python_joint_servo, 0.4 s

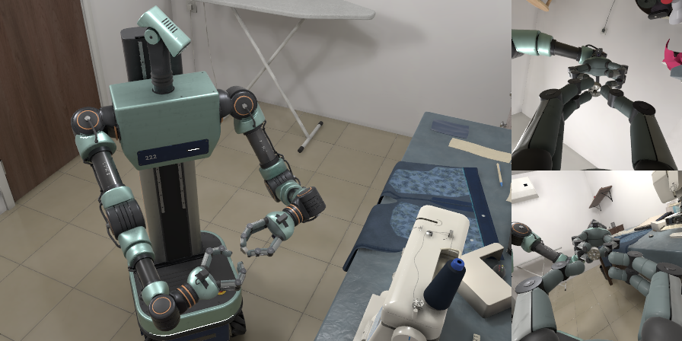R joints 56 -9 28 93 -104 14, 574 73 102, -36 92 17, 86 40 -31, 30, tips 0 -24 130, 12 23 130, -12 23 130. L joints 17 20 106 89 -73 -123, 556 112 109, 36 -92 -17, 86 39 -31, 10, tips 0 14 146, 12 -12 146, -12 -14 147. Torso joints 483. Camera 1556 -200 1131, -77 26 -59, 32 95 0
right.servo_j([0.973, -0.156, 0.482, 1.630, -1.821, 0.249])
right.gripper.move(0.030)
right.move_thumb(0.000, -0.024, 0.130)
right.move_index(0.012, 0.023, 0.130)
right.move_middle(-0.012, 0.023, 0.130)
left.servo_j([0.305, 0.347, 1.856, 1.546, -1.268, -2.145])
left.gripper.move(0.010)
left.move_thumb(0.000, 0.014, 0.146)
left.move_index(0.012, -0.012, 0.146)
left.move_middle(-0.012, -0.014, 0.147)
torso.move(0.483)

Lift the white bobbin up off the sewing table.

right.servo_j([0.885, -0.201, 0.658, 1.614, -1.784, 0.339])
right.move_index(0.012, 0.023, 0.131)
right.move_middle(-0.012, 0.023, 0.131)
left.gripper.move(0.000)
left.move_thumb(0.000, 0.005, 0.142)
left.move_index(0.012, -0.006, 0.144)
left.move_middle(-0.012, -0.007, 0.144)
